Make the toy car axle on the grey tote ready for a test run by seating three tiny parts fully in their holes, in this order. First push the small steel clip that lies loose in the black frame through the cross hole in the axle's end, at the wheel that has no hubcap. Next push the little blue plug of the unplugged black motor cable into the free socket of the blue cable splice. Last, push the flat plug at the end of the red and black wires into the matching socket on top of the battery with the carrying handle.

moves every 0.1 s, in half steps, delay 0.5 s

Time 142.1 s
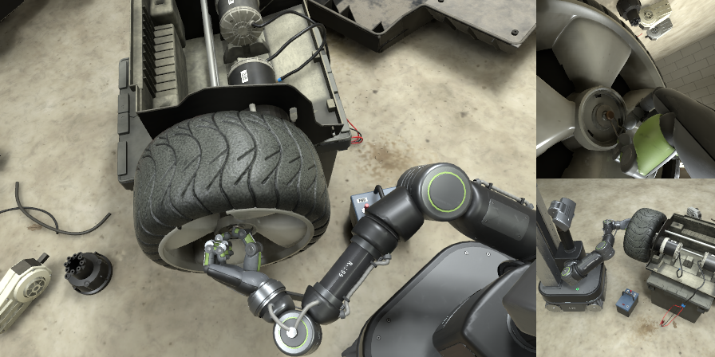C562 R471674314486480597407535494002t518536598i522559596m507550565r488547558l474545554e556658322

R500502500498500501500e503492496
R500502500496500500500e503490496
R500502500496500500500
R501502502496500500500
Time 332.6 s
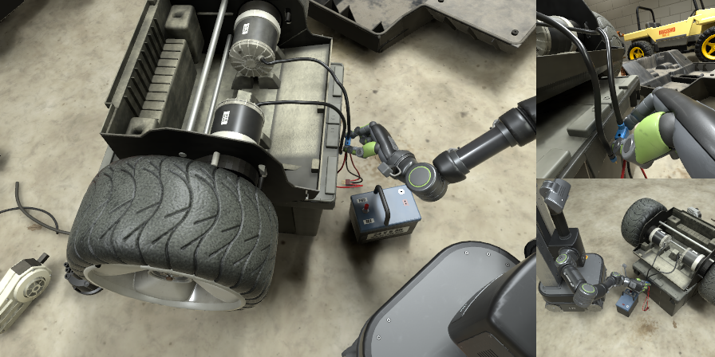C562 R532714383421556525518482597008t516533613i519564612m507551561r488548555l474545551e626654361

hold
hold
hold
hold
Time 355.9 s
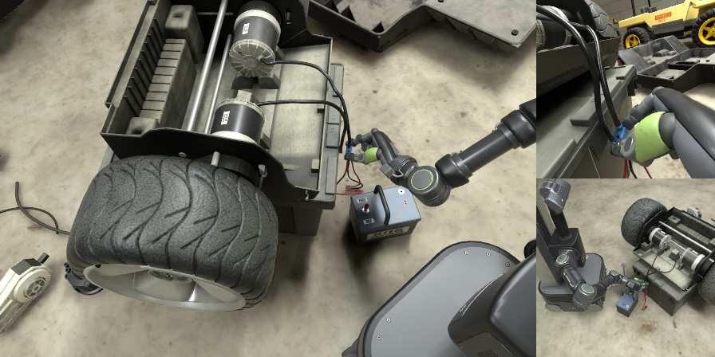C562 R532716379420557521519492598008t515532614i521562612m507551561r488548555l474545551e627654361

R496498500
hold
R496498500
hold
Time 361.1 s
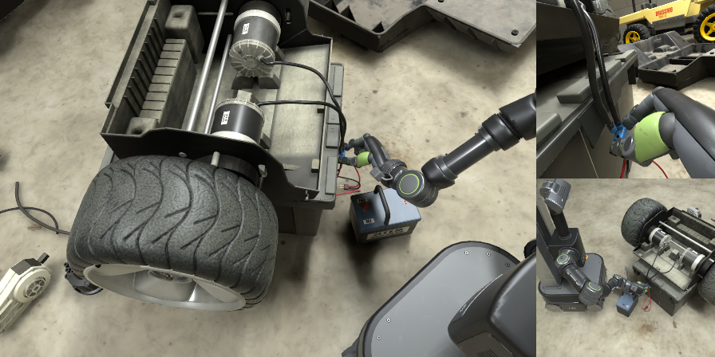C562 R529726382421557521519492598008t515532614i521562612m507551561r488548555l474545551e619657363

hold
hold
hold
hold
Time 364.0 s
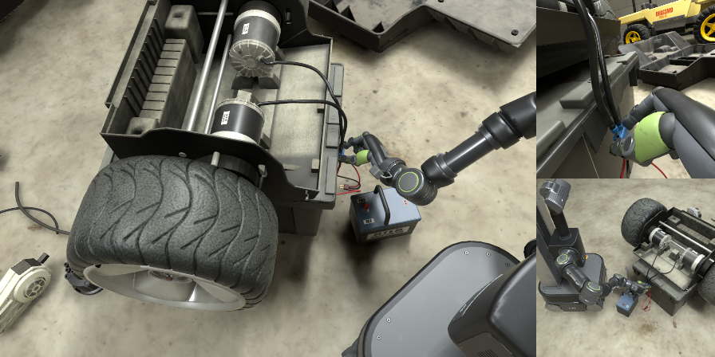C562 R529724383421557520519492598008t516532614i521562612m507551561r488548555l474545551e619656363

hold
hold
R502498499
hold
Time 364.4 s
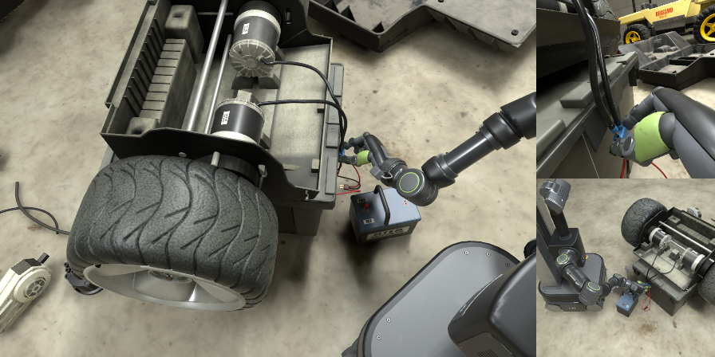C562 R529724382421557520519492598008t516532614i521562612m507551561r488548555l474545551e619656363

R501498497
R496498497
R495498498
R496498502
R497498504
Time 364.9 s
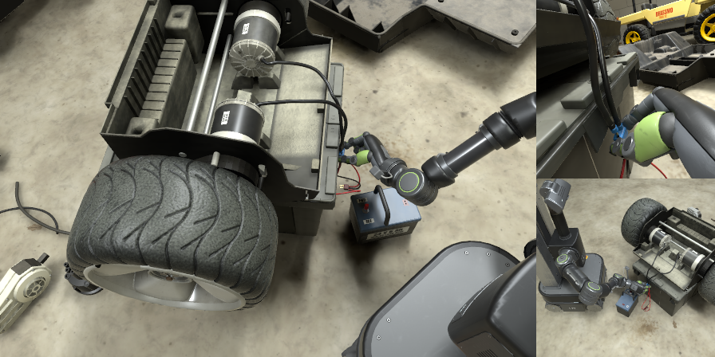C562 R529724382421557520519492598008t516532614i521562612m507551561r488548555l474545551e620656363

R500496504
hold
R504496503
R504496500t504526490
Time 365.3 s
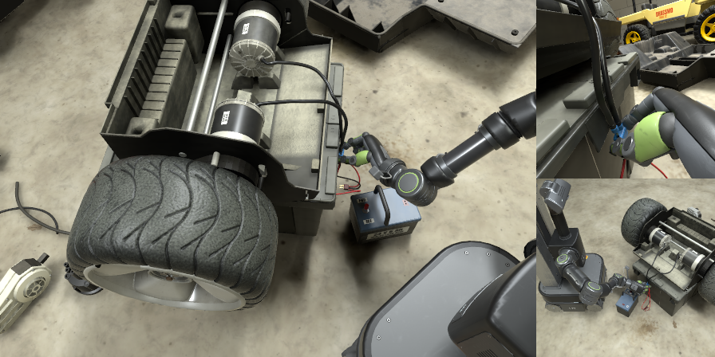C562 R528724382421557520519492598008t516532614i521562612m507551561r488548555l474545551e619656363

R504498498
R500498496
hold
hold
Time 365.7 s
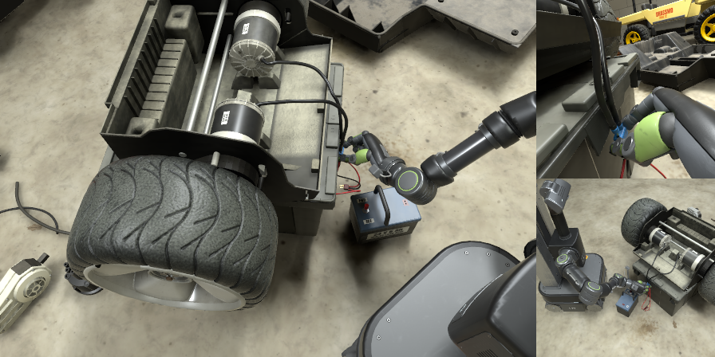C562 R529724383421557520519492598008t516532614i521562612m507551561r488548555l474545551e619656363

hold
hold
R502500499
hold
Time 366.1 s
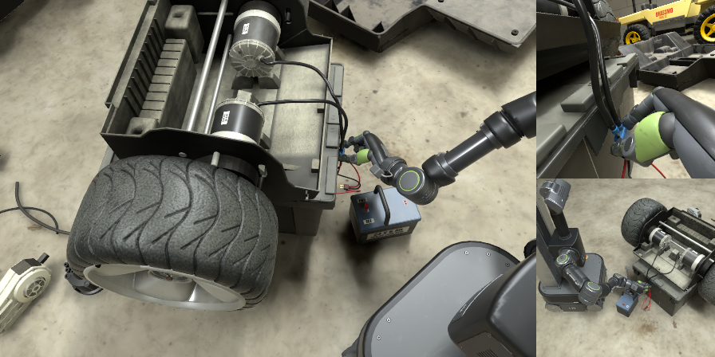C562 R529723382421557520519492598008t515532614i521562612m507551561r488548555l474545551e620656363

R501498497
R496498497
R495496498
R496498500
R497496504
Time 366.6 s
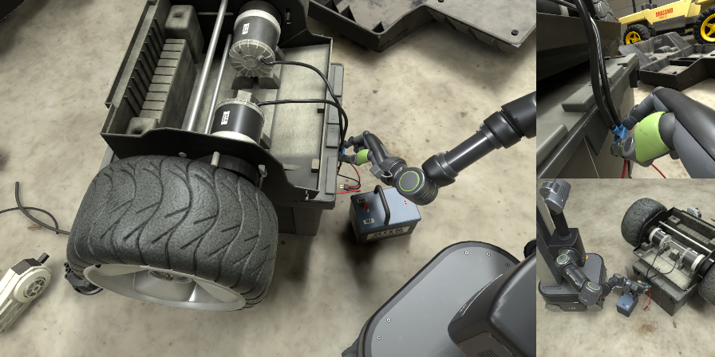C562 R529723382421557520519492598008t515532614i521562612m507551561r488548555l474545551e620656363

R500496504
R502496504t507526490
R504498500
R504498500
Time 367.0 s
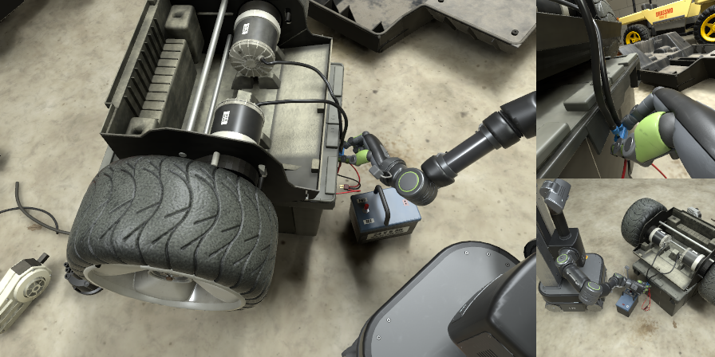C562 R528723382421557521519492598008t515532614i521562612m507551561r488548555l474545551e619656363

R502498499
R498498496
hold
R499498498
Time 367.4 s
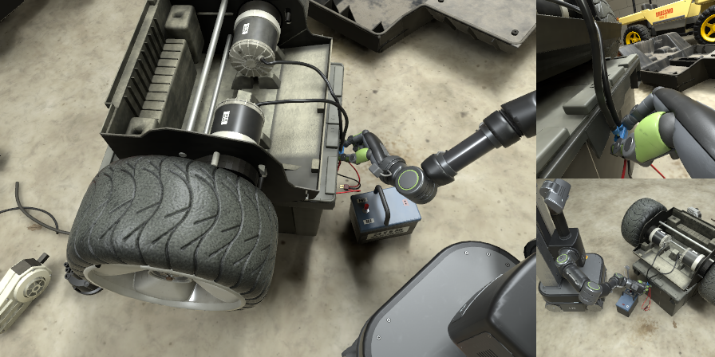C562 R529723383421557520519492598008t515532614i521562612m507551561r488548555l474545551e620655363

hold
hold
R498496501
R497496504
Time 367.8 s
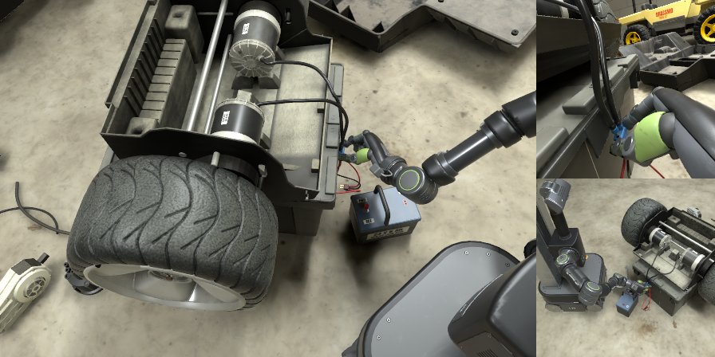C562 R529723383421557520519492598008t516532614i521562612m507551561r488548555l474545551e620655363

R497496504
R497496504
hold
R498498501
hold
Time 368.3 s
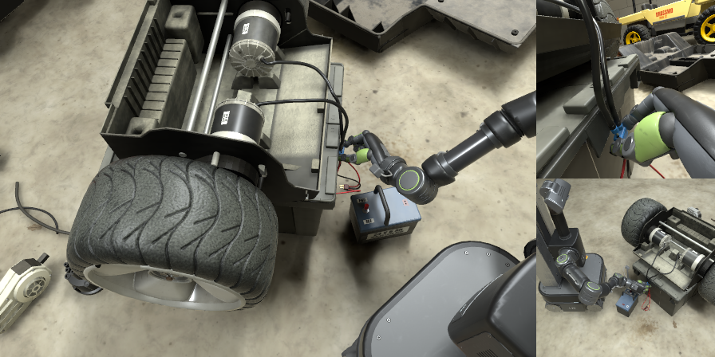C562 R528723383421557520519492598008t516532614i521562612m507551561r488548555l474545551e620655363

hold
hold
R502498499
R504498500
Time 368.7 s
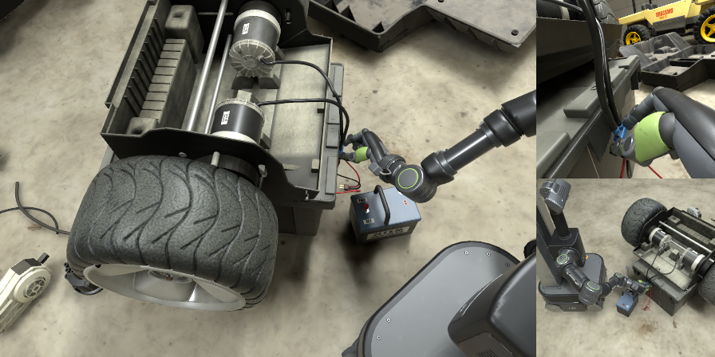C562 R528722383421557521519492598008t516532614i521562612m507551561r488548555l474545551e620655363

R507496501
R507496501
hold
hold
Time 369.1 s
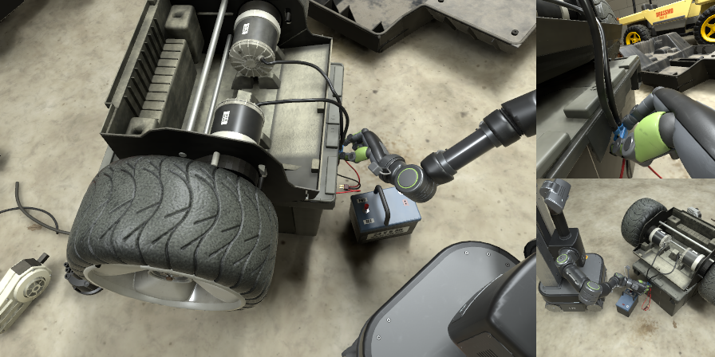C562 R528722383421557521519492598008t516532614i521562612m507551561r488548555l474545551e620655363

hold
R499500494
R498500487
R498500479
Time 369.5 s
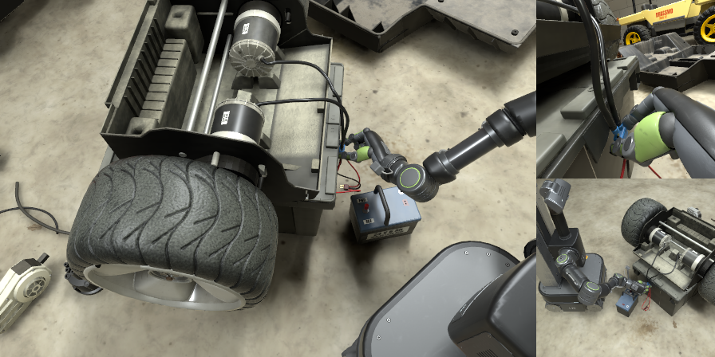C562 R529722384421557521519492598008t516532614i521562612m507551561r488548555l474545551e621655362

R496502475
R497512481
R499520494
R507520501498500501500
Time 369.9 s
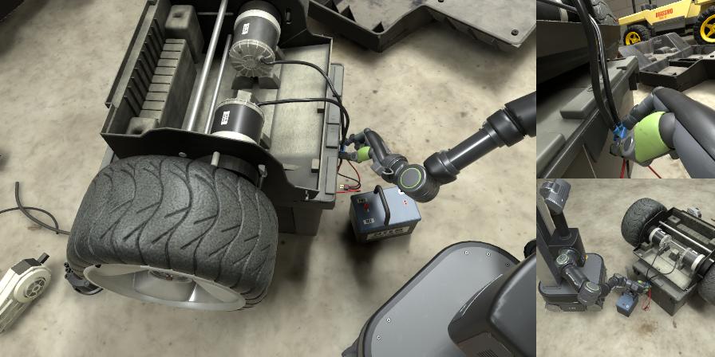C562 R529722383421557520519492598008t516532614i521562612m507551561r488548555l474545551e621655363

R513512500494500501500
R520502499491500500500
R521492496489500501500
R513482495t504526490e532498493
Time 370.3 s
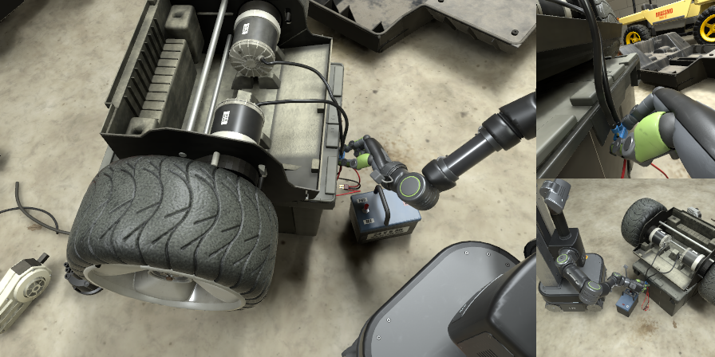C562 R529724379421557521519492598008t516532614i521562612m507551561r488548555l474545551e618656363

R504474491
R500470491
R500468491
R499468494
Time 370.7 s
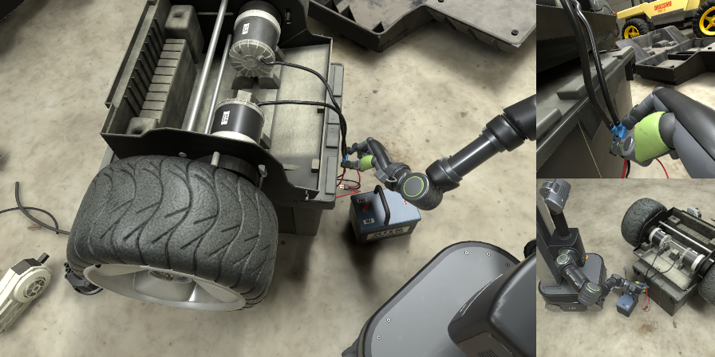C562 R532725379420558517520497598008t516532614i521562612m507551561r488548555l474545551e623656362

R497470495
R494474496
R495480498
R496488500
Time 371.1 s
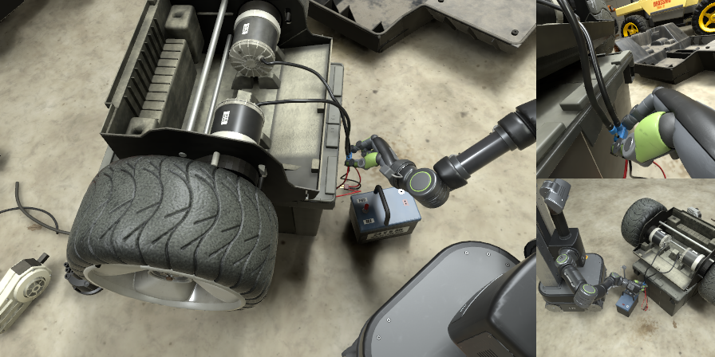C562 R533720378420558517519499598008t515532614i521562612m507551561r488548555l474545551e627655361

hold
hold
hold
hold
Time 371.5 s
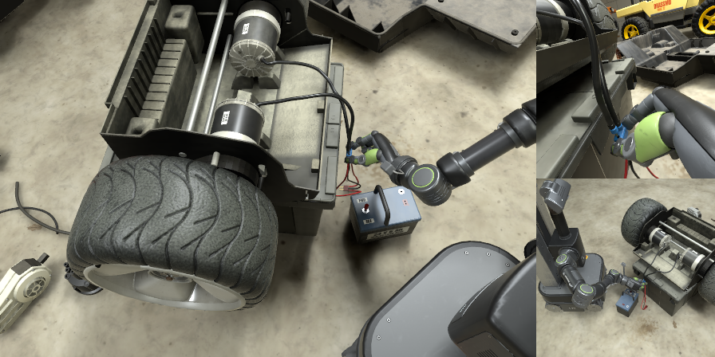C562 R532715377420558517519498598008t515532614i521562612m507551561r488548555l474545551e628653361

hold
hold
hold
hold
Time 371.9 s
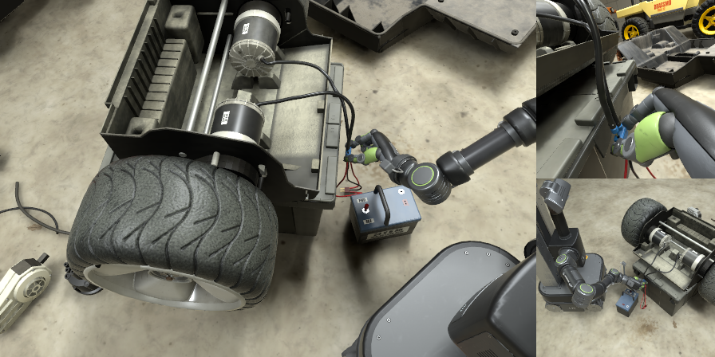C562 R532715377420558517519498598008t515532614i521562612m507551561r488548555l474545551e628653361

hold
R498506501
R496516504
R490528507
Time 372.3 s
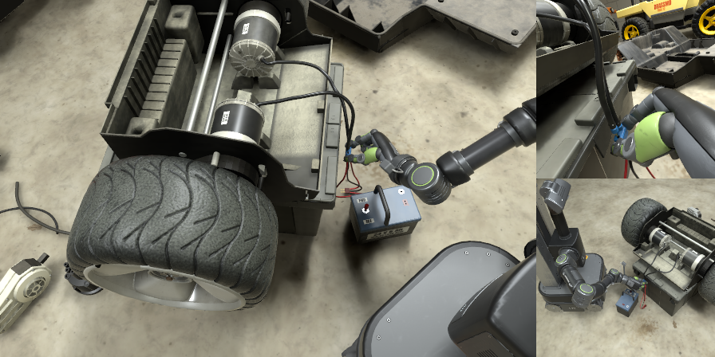C562 R532715377420558517519498598008t515532614i521562612m507551561r488548555l474545551e628653361

R489534510t507526490
R488538511
R490538512
R493532508
R496524504
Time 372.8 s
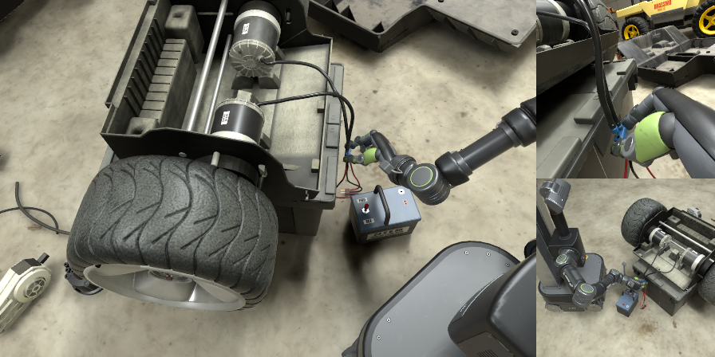C562 R531717378420558517519498598008t515532614i521562612m507551561r488548555l474545551e625654361

R498512501
hold
R500500500
hold
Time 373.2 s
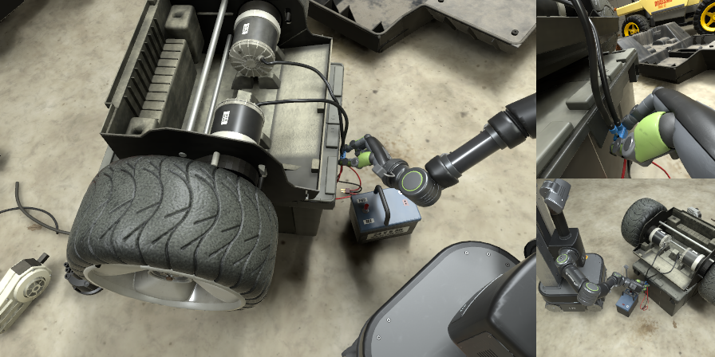C562 R529725380420557517519498598008t516532614i521562612m507551561r488548555l474545551e620656363

hold
R510498497
R518498495
R520490495
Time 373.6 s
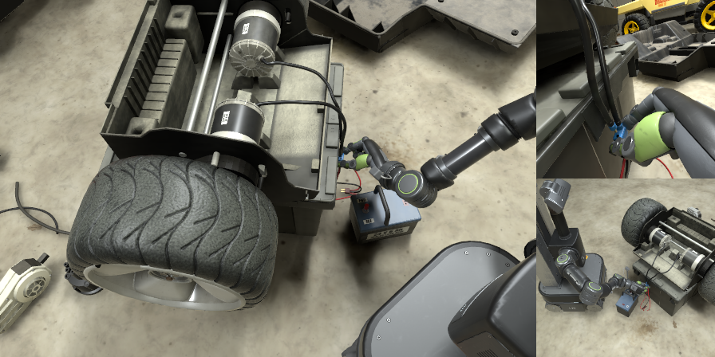C562 R529727380420558517519498598009t517532614i521562612m507551561r488548555l474545551e619657363

R515480495
R509470491
R504466489
R499462489
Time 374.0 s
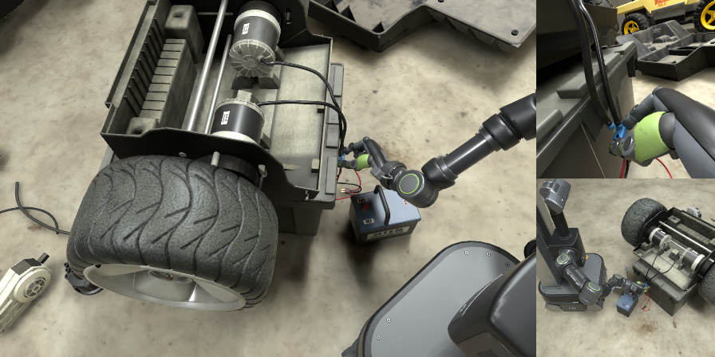C562 R530727380420558517519499598009t517532614i521562612m507551561r488548555l474545551e621657363

R497462490t504526490
R494466492
R491476496
R492486497
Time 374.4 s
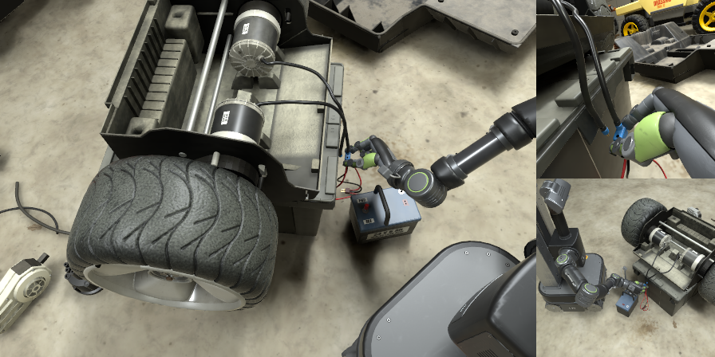C562 R532722379420558517519499598009t516532614i521562612m507551561r488548555l474545551e625655362

hold
hold
R500498500
hold
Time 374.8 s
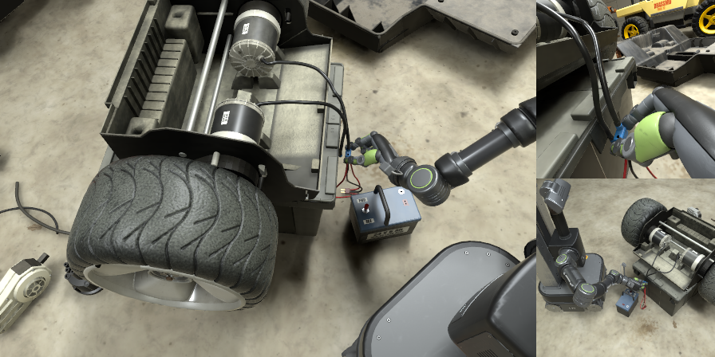C562 R531716377420558517519499598008t515532614i521562612m507551561r488548555l474545551e626653361

hold
hold
R498498501
R496498502
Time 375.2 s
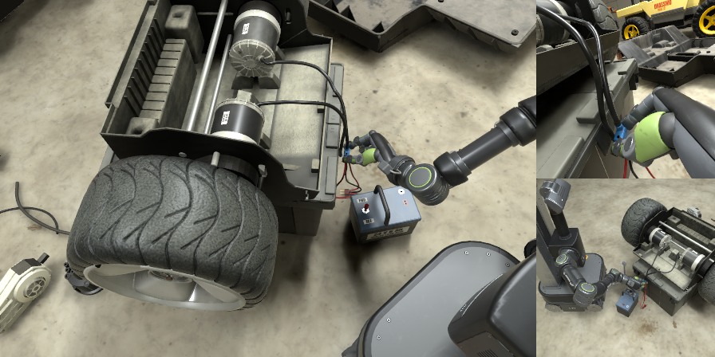C562 R531716377420558517519498598008t515532614i521562612m507551561r488548555l474545551e626652361

R496504502
R498508501
R498510501
R500510500
R501510502
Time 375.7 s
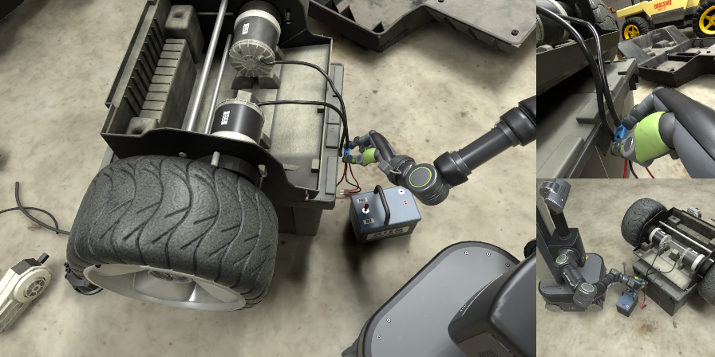C562 R531716377420558517519498598008t515532614i521562612m507551561r488548555l474545551e626652361

R501510502
R499510503
R498510501
hold
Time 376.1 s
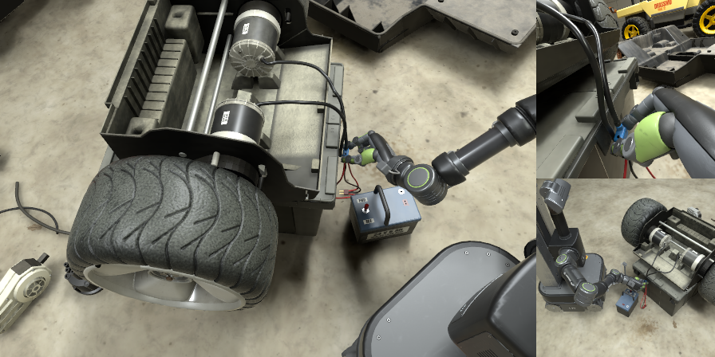C562 R530717378420558517519498598008t515532614i521562612m507551561r488548555l474545551e625653362

hold
hold
R500498500
R502498499
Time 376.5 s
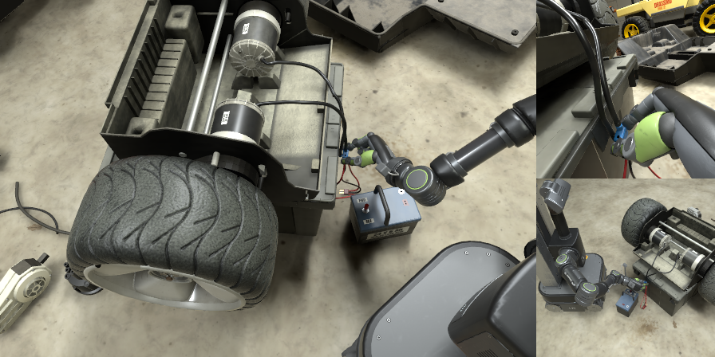C562 R530719378420558517519498598008t515532614i521562612m507551561r488548555l474545551e624654362

R504498500
R508500498
R513504498
R514512502t507526490e516514496
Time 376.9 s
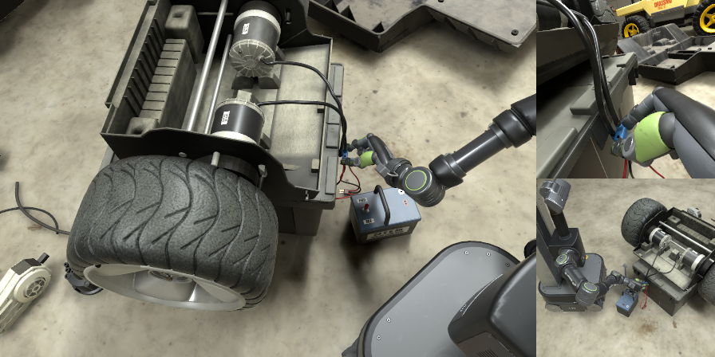C562 R530720378420558517519498598008t515532614i521562612m507551561r488548555l474545551e623654362

R511526508e506518499
R502534513e488512504
R494536514e477510507
R492528511
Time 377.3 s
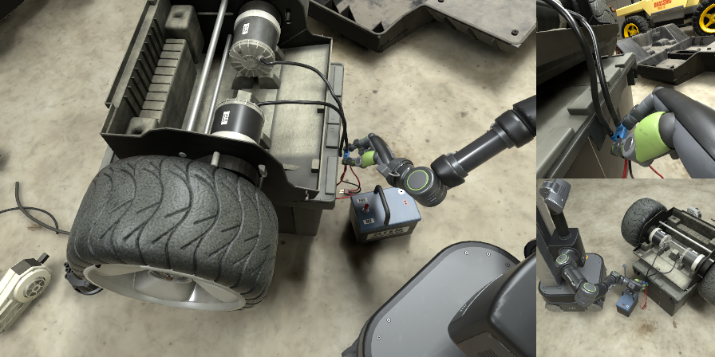C562 R531720378420558517519498598008t515532614i521562612m507551561r488548555l474545551e624654362

R496516504
R498504501
hold
hold
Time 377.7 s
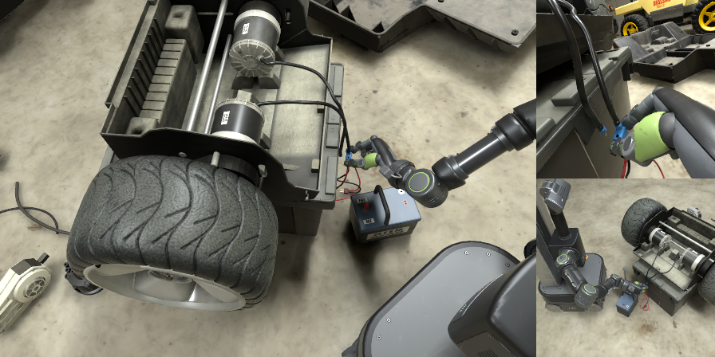C562 R532726380420557517519498598009t517532614i521562612m507551561r488548555l474545551e624657362

R494498501
R487494502t504526490
R482494505
R482492505
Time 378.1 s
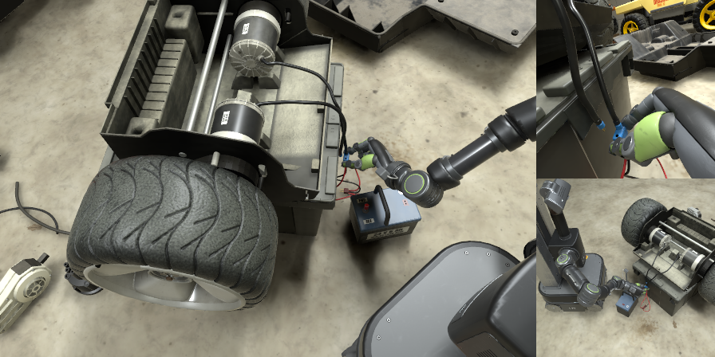C562 R532728381420558517519498598009t517532614i521562612m507551561r488548555l474545551e622657362

R487494505
R490494503
R494496501
hold
